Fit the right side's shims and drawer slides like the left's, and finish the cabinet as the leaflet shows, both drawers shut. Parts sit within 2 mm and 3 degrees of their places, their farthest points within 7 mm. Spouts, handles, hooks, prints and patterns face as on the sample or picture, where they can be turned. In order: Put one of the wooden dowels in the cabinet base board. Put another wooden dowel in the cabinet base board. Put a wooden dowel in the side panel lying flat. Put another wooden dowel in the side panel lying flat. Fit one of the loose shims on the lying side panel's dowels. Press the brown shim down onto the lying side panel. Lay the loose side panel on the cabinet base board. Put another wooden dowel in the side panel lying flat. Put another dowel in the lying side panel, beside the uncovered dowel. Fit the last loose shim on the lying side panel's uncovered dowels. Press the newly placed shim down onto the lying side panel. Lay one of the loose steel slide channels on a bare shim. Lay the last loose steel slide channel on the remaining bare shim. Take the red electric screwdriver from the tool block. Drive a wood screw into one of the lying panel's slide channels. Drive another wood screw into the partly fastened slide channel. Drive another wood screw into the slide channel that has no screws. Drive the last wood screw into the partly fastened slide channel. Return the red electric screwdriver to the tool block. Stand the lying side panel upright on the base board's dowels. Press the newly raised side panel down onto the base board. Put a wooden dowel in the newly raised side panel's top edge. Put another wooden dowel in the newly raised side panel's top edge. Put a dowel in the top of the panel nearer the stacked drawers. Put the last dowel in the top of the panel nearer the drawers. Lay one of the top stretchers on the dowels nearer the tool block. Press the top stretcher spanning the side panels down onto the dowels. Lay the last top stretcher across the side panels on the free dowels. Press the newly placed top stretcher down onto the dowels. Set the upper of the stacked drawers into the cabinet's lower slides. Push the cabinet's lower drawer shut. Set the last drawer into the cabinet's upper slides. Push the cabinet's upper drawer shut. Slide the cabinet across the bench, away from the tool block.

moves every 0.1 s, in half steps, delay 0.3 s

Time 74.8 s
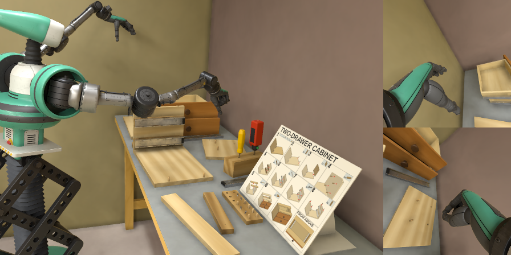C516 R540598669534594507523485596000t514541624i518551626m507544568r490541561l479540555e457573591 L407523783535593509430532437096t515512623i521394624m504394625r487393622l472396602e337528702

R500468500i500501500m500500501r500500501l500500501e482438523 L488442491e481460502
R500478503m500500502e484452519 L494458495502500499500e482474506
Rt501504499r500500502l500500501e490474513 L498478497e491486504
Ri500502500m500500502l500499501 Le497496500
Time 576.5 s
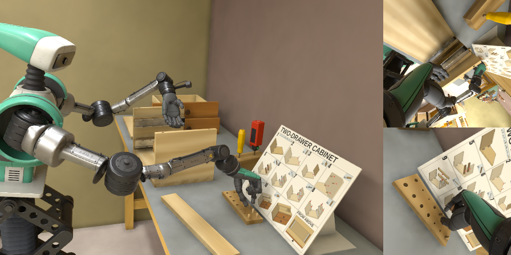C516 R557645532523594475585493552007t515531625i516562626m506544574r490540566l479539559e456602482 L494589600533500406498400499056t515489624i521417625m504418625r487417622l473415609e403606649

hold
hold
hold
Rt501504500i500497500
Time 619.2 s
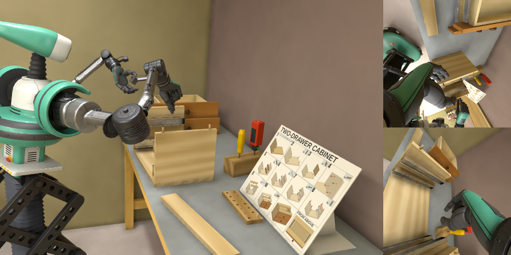C516 R488587608533594499522493597007t515531624i516562625m506543574r490540566l479539560e455574508 L434577699577500436499400498056t515489624i521417625m504418625r487417622l473415609e335599696

R569498416500536500500
R569498416500534500500
R571498417499534498500
R571500417499536498500
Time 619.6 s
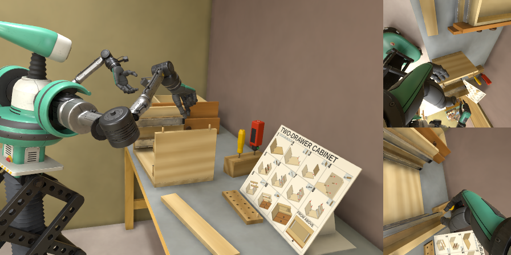C516 R502587590532594491546493589007t515531624i516562625m506543574r490540566l479539560e449574501 L434577699577500436499400498056t515489624i521417625m504418625r487417622l473415609e335599696

R571500417499536498500e490504490
R571498415499536498500e492504493
R572496416500536500500e499504498
R571500415500536500500
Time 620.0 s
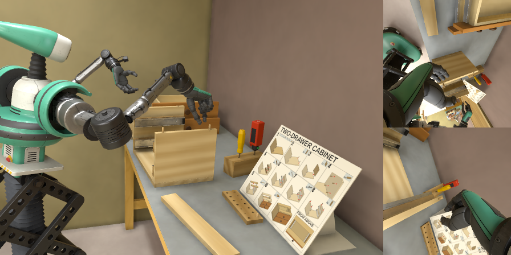C516 R518587570528594482569493572007t515531624i516562625m506543574r490540566l479539560e445574497 L434577699577500436499400498056t515489624i521417625m504418625r487417622l473415609e335599696

R571498417499534498500
R571498417499536498500
R571498417499536498500
R571500417499536498500
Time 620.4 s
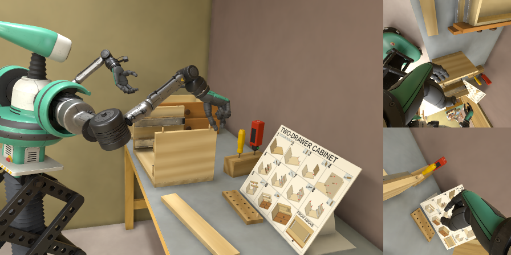C516 R532587552522595476585494553007t515531624i516562625m506543574r490540566l479539560e445574497 L434577699577500436499400498056t515489624i521417625m504418625r487417622l473415609e335599696

R571500417499534498500
R570502420499536498500
R567508423499536498500
R560522433499536498500
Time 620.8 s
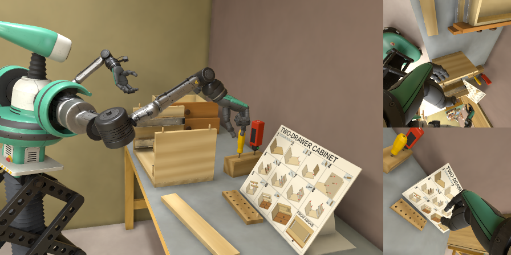C516 R545587536516595472594494532007t515531624i516562625m506543574r490540566l479539560e449573501 L434577699577500436499400498056t515489624i521417625m504418625r487417622l473415609e335599696

R551538445499536498500
R537558460499536498500
R527574472500536497500
R515592486500536497500
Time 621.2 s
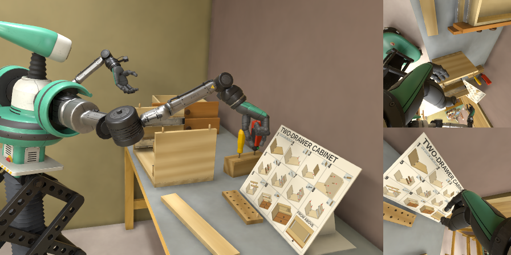C516 R557591521508595468600494507007t515531624i516562625m506543574r490540566l479539560e455574507 L434577699577500436499400498056t515489624i521417625m504418625r487417622l473415609e335599696

R506604495499534498500
R502610499500534500500
R501610502500534500500
R501610502500534500500
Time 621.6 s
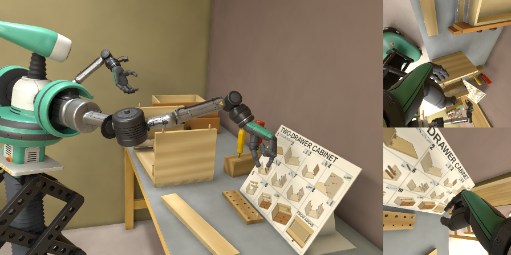C516 R560612517499594467597493478007t515531624i516562625m506543574r490540566l479539560e457576510 L434577699577500436499400498056t515489624i521417625m504418625r487417622l473415609e335599696

R498606501500532500500
R497590500500524500500e521518534
R498568501500514500500
R500536500502506499500
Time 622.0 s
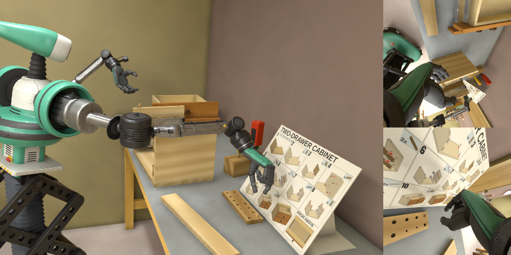C516 R560631517492594468590494458007t515531624i516562625m506543574r490540566l479539560e461581516 L434577699577500436499400498056t515489624i521417625m504418625r487417622l473415609e335599696

hold
R500500500500500500500
hold
hold
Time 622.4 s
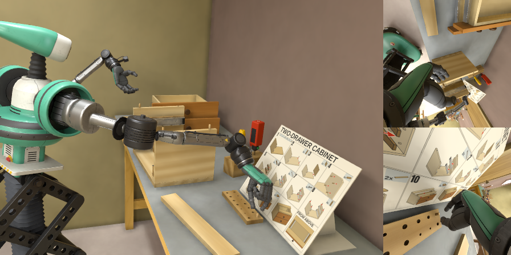C516 R560641517490595469587494451007t515531624i516562625m506543574r490540566l479539560e463583520 L434577699577500436499400498056t515489624i521417625m504418625r487417622l473415609e335599696

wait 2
R500508500
R501518502
R501524502
R500522500502502499500
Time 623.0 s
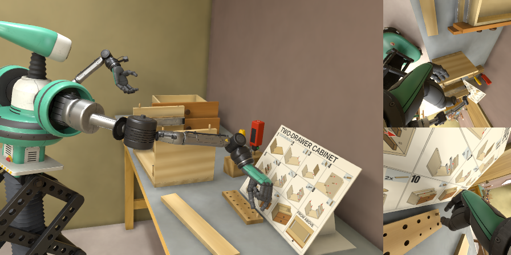C516 R560641517490594469587494452007t515531624i516562625m506543574r490540566l479539560e463583520 L434577699577500436499400498056t515489624i521417625m504418625r487417622l473415609e335599696

R500516500
R500512500
hold
hold
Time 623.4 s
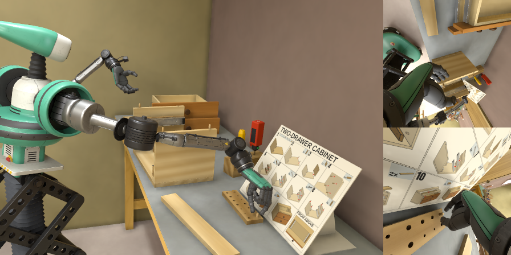C516 R561646518490595470587493451007t515531624i516562625m506543574r490540566l479539560e463584521 L434577699577500436499400498056t515489624i521417625m504418625r487417622l473415609e335599696

hold
Rt500504500i500498500
Rt500506500i500496500
Rt500506500i500496500
Rt500505500i501495500
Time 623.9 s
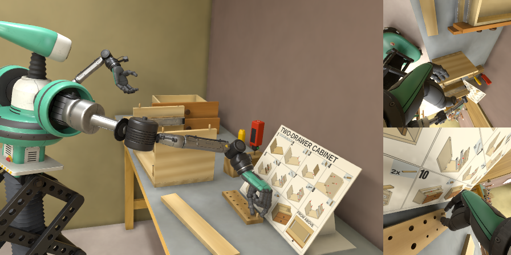C516 R561647518490595470587493451006t515531625i516562625m506543574r490540566l479539560e463585522 L434577699577500436499400498056t515489624i521417625m504418625r487417622l473415609e335599696

Rt500505500i501495500
Rt500502500i500498500
Rt500505498i500496498m500500499l500500499
Rt501507497i501493497m500500497r500500497l500500497
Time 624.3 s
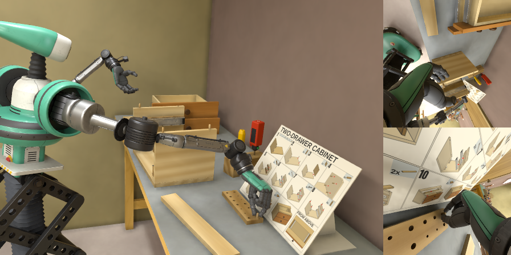C516 R561647518490595470587493451000t515537625i516557626m506543574r490540566l479539560e463585522 L434577699577500436499400498056t515489624i521417625m504418625r487417622l473415609e335599696

Rl501500497
Rt501508498i501492498m500500497r500500497
Rm500500497r500500497l501501498
Rm500500497l500500498
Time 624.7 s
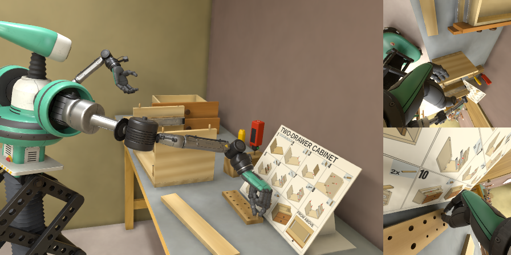C516 R561647518490595470587493451000t515538624i516557625m507543572r490540563l479539557e463585522 L434577699577500436499400498056t515489624i521417625m504418625r487417622l473415609e335599696

Rm500500497r500500497l500500498
Rm500500497l500500498
hold
Rm500500497r499501498l500501499
hold
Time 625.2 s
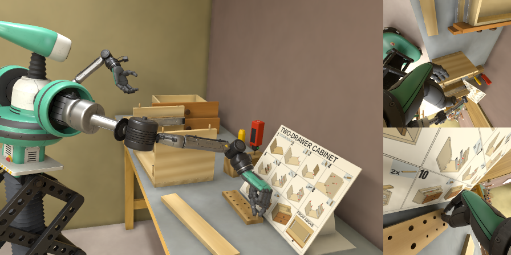C516 R561647518490595470587493451000t515538625i516556626m507544566r490540559l479540553e463585522 L434577699577500436499400498056t515489624i521417625m504418625r487417622l473415609e335599696

hold
R500492500
R500484500m500501500r500502499l500501499
R500472500
R500464500500498500500
R500450500500496500500
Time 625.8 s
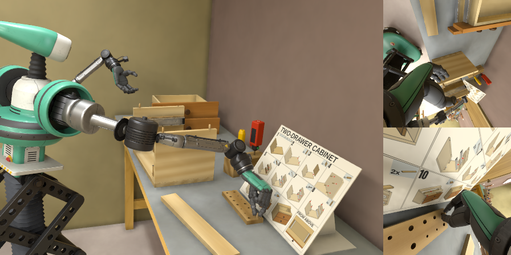C516 R561646518490595470587493451000t515538625i516556626m507544565r490541558l478540553e463584521 L434577699577500436499400498056t515489624i521417625m504418625r487417622l473415609e335599696

R500436500500494500500
R500414500500490500500
R500396500499488498500
R500386500499486498500
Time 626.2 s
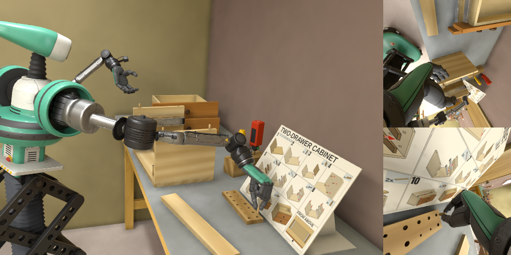C516 R561637518490595469588494453000t515538625i516556626m507545565r490543557l478541552e462582519 L434577699577500436499400498056t515489624i521417625m504418625r487417622l473415609e335599696

R500384500498486501500
R500384503498484501500
R498384507500484500500
R490388520500480500500
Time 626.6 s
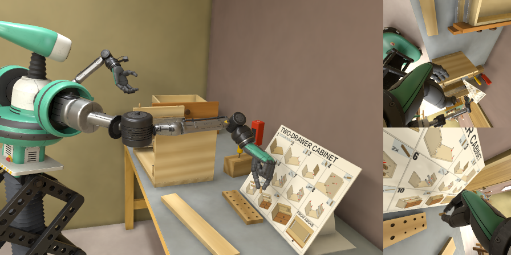C516 R561616518494595468592493461000t515538625i516556626m507545565r490543557l478541552e460577515 L434577699577500436499400498056t515489624i521417625m504418625r487417622l473415609e335599696

R480396537500474500500
R469418563499468498500
R461444581499466498500
R455472596498464501500
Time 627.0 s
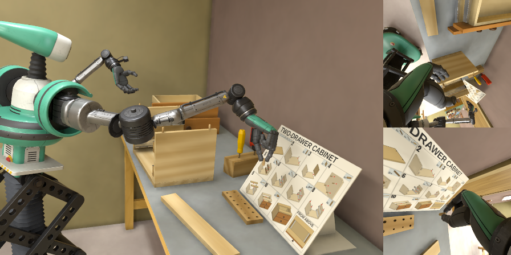C516 R559593521498595468596493474000t515538625i516556626m507545565r490543557l478541552e461574516 L434577699577500436499400498056t515489624i521417625m504418625r487417622l473415609e335599696

R451490601500464503500
R450500607501466502500
R449502605501466502500
R449504605501466502500
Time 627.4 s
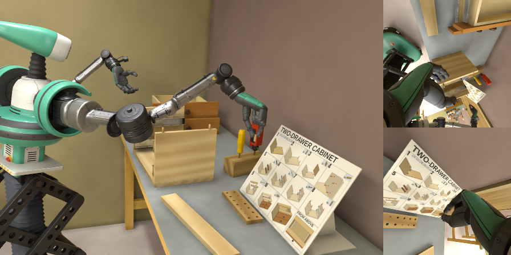C516 R552583538507594467600492499000t515538625i516556626m507545565r490543557l478541552e459574513 L434577699577500436499400498056t515489624i521417625m504418625r487417622l473415609e335599696

R451504604501466502500
R451504604501466502500
R451502604501464502500e512496516
R449500605501466502500e514496519
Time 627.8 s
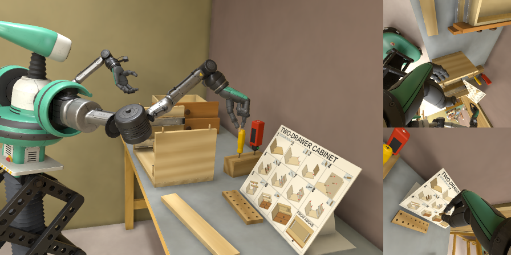C516 R542583560515594470597492523000t515538625i516556626m507545565r490543557l478541552e459574513 L434577699577500436499400498056t515489624i521417625m504418625r487417622l473415609e335599696

R451500604501468502500e515494524
R451502604501470502500
R451498604500474500500
R451502604500480500500
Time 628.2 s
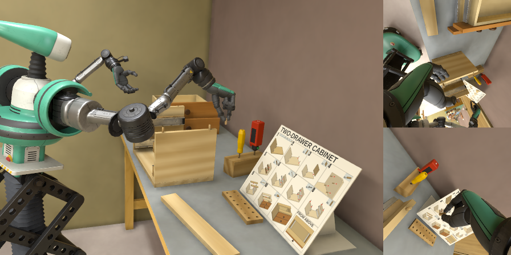C516 R532583581521594474589493546000t515538625i516556626m507545565r490543557l478541552e462574518 L434577699577500436499400498056t515489624i521417625m504418625r487417622l473415609e335599696

R452500603501484502500
R451500604501488502500
R451500604501490502500
R451502604500492500500
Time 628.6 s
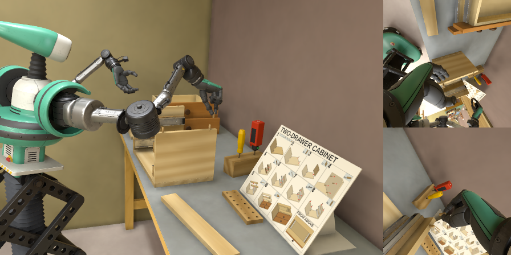C516 R521583606525594478579493561000t515538625i516556626m507545565r490543557l478541552e466573528 L434577699577500436499400498056t515489624i521417625m504418625r487417622l473415609e335599696

R452500603500494500500e513492580
R452500603502494499500e508488584
R451498604e502488586
R451500604500496500500
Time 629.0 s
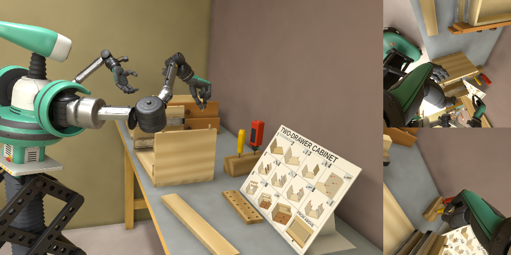C516 R513583625526594479575494566000t515538625i516556626m507545565r490543557l478541552e470573545 L434577699577500436499400498056t515489624i521417625m504418625r487417622l473415609e335599696

R449500603500494500500
R451502604501494502500
R452502603503494500500
R454504599500494500500
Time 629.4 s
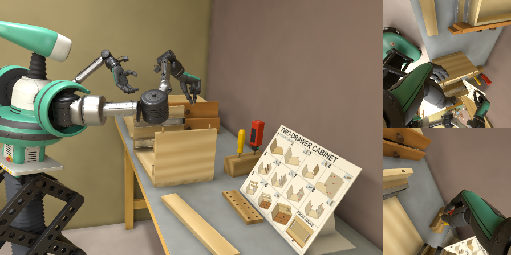C516 R503583647527594480573494568000t515538625i516556626m507545565r490543557l478541552e470571564 L434577699577500436499400498056t515489624i521417625m504418625r487417622l473415609e335599696

R455506591e468488581
R463512575502496499500e472490563
R473518555
R486524528
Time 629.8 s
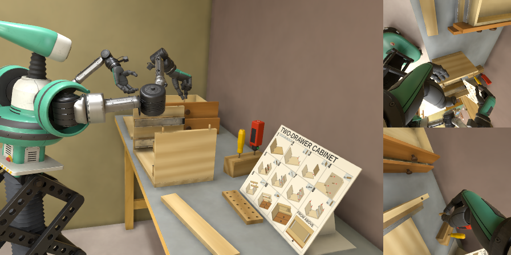C516 R494584668527594481570494571000t515538625i516556626m507545565r490543557l478541552e464569582 L434577699577500436499400498056t515489624i521417625m504418625r487417622l473415609e335599696

R494526509500498500500
R500518500
hold
hold
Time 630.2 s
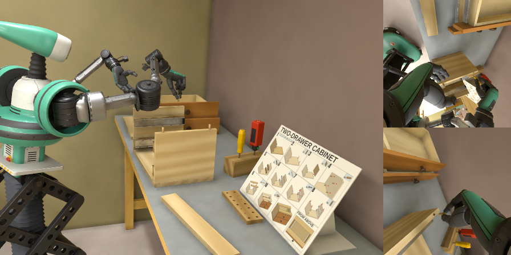C516 R489588678528594482569493572000t515538625i516556626m507545565r490543557l478541552e461570588 L434577699577500436499400498056t515489624i521417625m504418625r487417622l473415609e335599696

hold
R499504498503500500500
R499510498504500499500
R502510499
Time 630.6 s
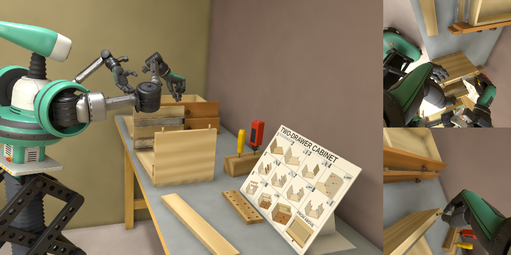C516 R489589678528594482569493572000t515538625i516556626m507545565r490543557l478541552e462570588 L434577699577500436499400498056t515489624i521417625m504418625r487417622l473415609e335599696

R502506499
hold
hold
hold
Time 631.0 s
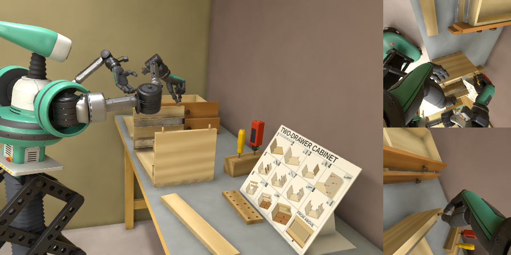C516 R490591678528594484569492572000t515538625i516556626m507545565r490543557l478541552e462572587 L434577699577500436499400498056t515489624i521417625m504418625r487417622l473415609e335599696

R498502501
R498504501
R500506500
R499504498
R499502498
hold
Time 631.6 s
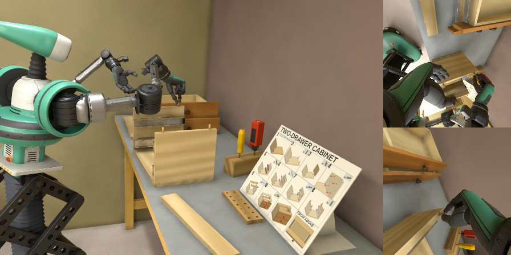C516 R489592678529594483569492572000t515538625i516556626m507545565r490543557l478541552e462572587 L434577699577500436499400498056t515489624i521417625m504418625r487417622l473415609e335599696

R500500500
hold
hold
hold
hold
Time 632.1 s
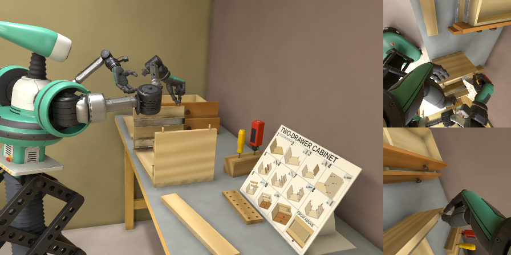C516 R489593678529594483569492572000t515538625i516556626m507545565r490543557l478541552e462572587 L434577699577500436499400498056t515489624i521417625m504418625r487417622l473415609e335599696

R500500500
hold
hold
R499502498t502508497
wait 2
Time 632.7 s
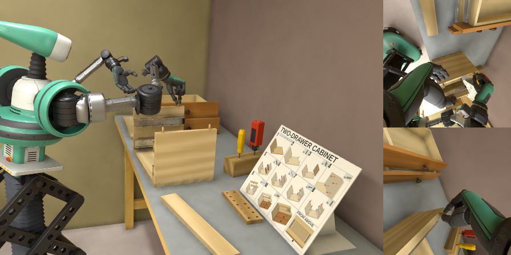C516 R490593678529594483569492572000t515538625i516556626m507545565r490543557l478541552e462572587 L434577699577500436499400498056t515489624i521417625m504418625r487417622l473415609e335599696

hold
R500504500
R500506500
R499508498
R497508500
R500508500
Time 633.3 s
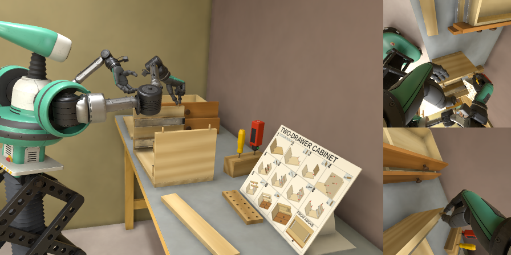C516 R490593678529594484569492572000t515538624i516557626m507545565r490543557l478541552e463573586 L434577699577500436499400498056t515489624i521417625m504418625r487417622l473415609e335599696

R500506500
hold
Rt502506498
hold
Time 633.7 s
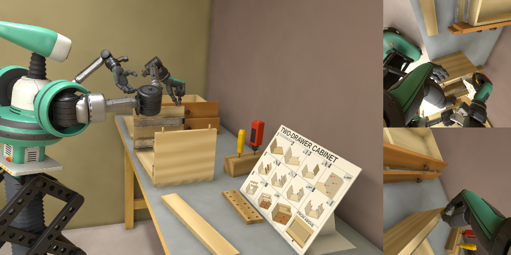C516 R489594678529594484569491572000t515539624i516557626m507545565r490543557l478541552e463573586 L434577699577500436499400498056t515489624i521417625m504418625r487417622l473415609e335599696

R500502500t502505499i501493498
R500500500t502504499i501494498m500500501r500499501l501500501
R500494500t502503499i501495498r500499502l501499502
R500490500m500499502r500499502
R500484500t501503500i501496499m500499503r500499502l500499502
R497478500r500500502
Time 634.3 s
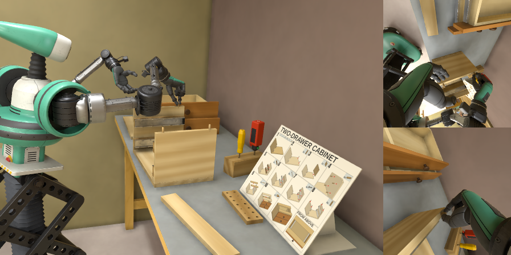C516 R489594678529594483569492572000t515538624i516557626m507545566r490542558l479541553e463573586 L434577699577500436499400498056t515489624i521417625m504418625r487417622l473415609e335599696

R497478500m500500502r500500502l500500502
Rt499502499m500500502r500500502
Rl501500501
hold
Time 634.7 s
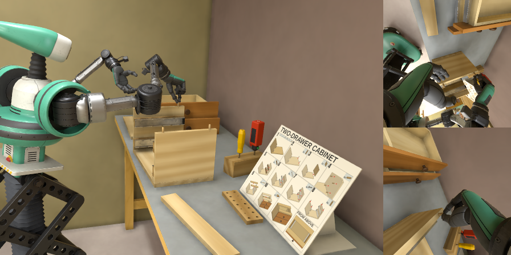C516 R489590678529594483569492572000t516540624i517554625m507544569r490541561l478540555e462571587 L434577699577500436499400498056t515489624i521417625m504418625r487417622l473415609e335599696

Rl501500501
R499490498t500501501i500499501m499500504r500499504l500499504
R499470498t500503501i500497501
R500448500t499500500i500498500m500500503
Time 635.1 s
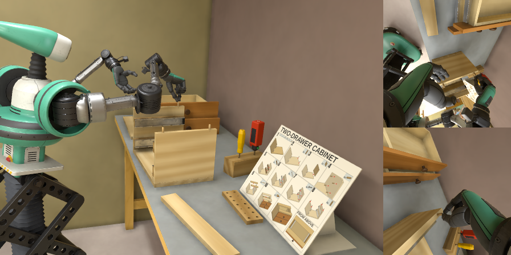C516 R489590678529594483569492572000t515540624i517554625m507544570r490541562l479540557e462571587 L434577699577500436499400498056t515489624i521417625m504418625r487417622l473415609e335599696

R500440500t500504499i500495499m501500500r500500499l500500499
R499448498m500500499
R497470500
Rm500500498r500500499l501500499
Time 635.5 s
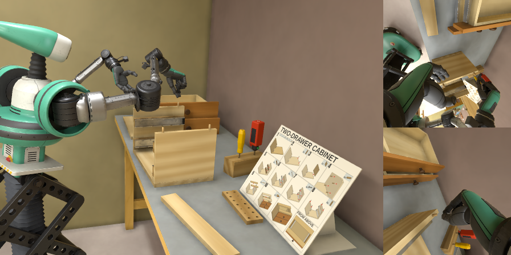C516 R489580678528594484569492572000t515540625i517552626m507544573r490540565l478539559e461567589 L434577699577500436499400498056t515489624i521417625m504418625r487417622l473415609e335599696

R500500500t500504499
hold
B500502494
B501505483
B502509467
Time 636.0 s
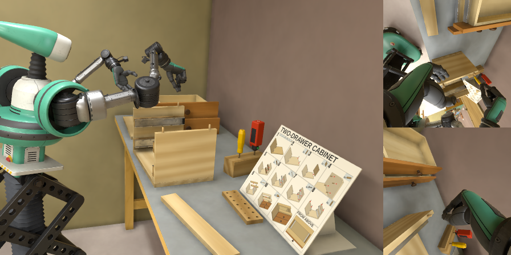C516 R489578678528594484569492572000t515541625i516553626m506544571r490540564l479539558e460566589 L434577699577500436499400498056t515489624i521417625m504418625r487417622l473415609e335599696

B504512453
B505516441
B506518432
B506520426
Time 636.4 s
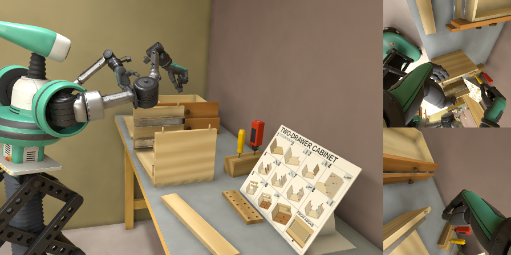C516 R493578671527594482573492567000t515541625i516553626m507544571r490540564l479539558e459566583 L440577695572500431498400498056t515489624i521417625m504418625r487417622l473415609e343599699

B506520423
B506520424
Rt500503499 B506519428
B505517434
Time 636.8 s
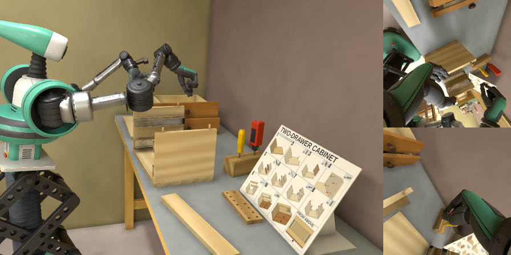C516 R505578647523594477585492552000t515541625i516553626m507544571r490540564l479539558e453566567 L457577682557500418498400498056t515489624i521417625m504418625r487417622l473415609e363599705

Ri501497499 B504515444
B503512456
B502508471
B501504486
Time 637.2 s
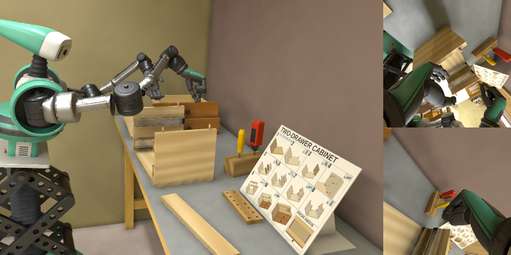C516 R512578619518594472594492532000t515541625i516553626m507544571r490540564l479539558e445566554 L473577663538500407498400499056t515489624i521417625m504418625r487417622l473415609e383599706

hold
hold
hold
Rt500499500i500503501m500500502
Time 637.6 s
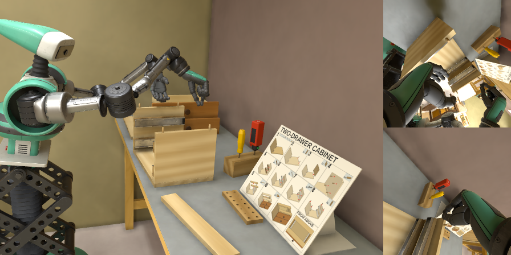C516 R512578612516594471596492527000t515541625i517553626m507544571r490540564l479539558e442566551 L476577658533500406498400499056t515489624i521417625m504418625r487417622l473415609e389599706

Rt499484503i499516503m499499516
Rt499469503i502532503m498515540r500500501
Rt501462500i503545497m499547548r500500502l500500501
Rt501463496i506532497m501560534
Rt501475495i505517497l500500501
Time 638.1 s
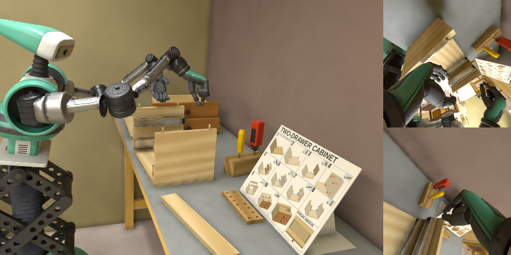C516 R512578612516594471596492527006t514532627i516564628m506542583r490540564l479539558e442566551 L476577658533500406498400499056t515489624i521417625m504418625r487417622l473415609e389599706

Ri504510497m501521500l500500501
Ri502506498m500507499
hold
hold
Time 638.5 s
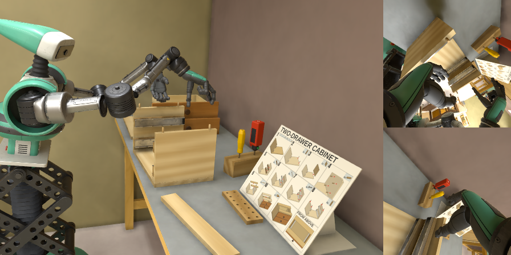C516 R512578612516594471596492527095t515491624i523601626m506601626r490540566l479539559e442566551 L476577659533500406498400499056t515489624i521417625m504418625r487417622l473415609e389599706

Rm500501500
hold
R499500496t500508501i500494501m500497500
R498498474501498502500t500510501i500488501m500491500
R499498448503498500500t500509501i500493501m500488500
R499498421504498502500t499507500i500495500m500490500
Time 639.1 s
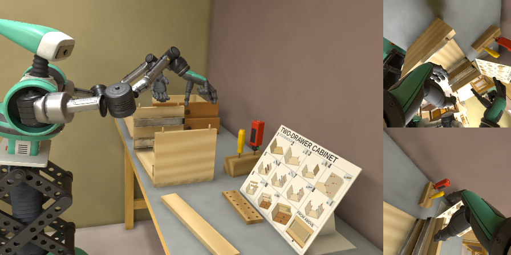C516 R512578612516594471596492527096t515490623i524604625m506606625r490540566l479539560e442566551 L476577659533500406498400499056t515489624i521417625m504418625r487417622l473415609e389599706

R497498405505496504500i500496500m500495500
R496498394505496504500t500505501i500498500m500499500
R496496391505496504500t500501500i500498500m500499500e474512405
R496498391505496504500i500499500
